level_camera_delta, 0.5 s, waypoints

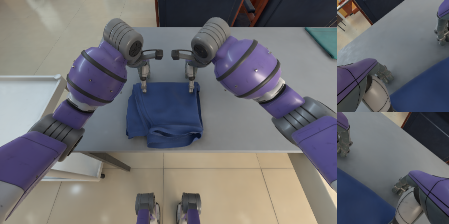R 83 403 367, 0 98 -20, -1 20 98, 80, tips 15 -1 124, 21 94 126, 4 94 126, -12 94 122. L -91 404 368, 0 98 -21, 0 -21 -98, 80, tips 15 0 124, 21 -95 125, 4 -94 125, -12 -95 122. Base. Head 0 60. Camera 1191, 0 87 50, 100 0 0

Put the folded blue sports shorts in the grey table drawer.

R500503493504500500483t500509500i500493500m500490500r500490500 L500503493503500500479t500490500i500512500m500510500r500507500 B500500500 E500499
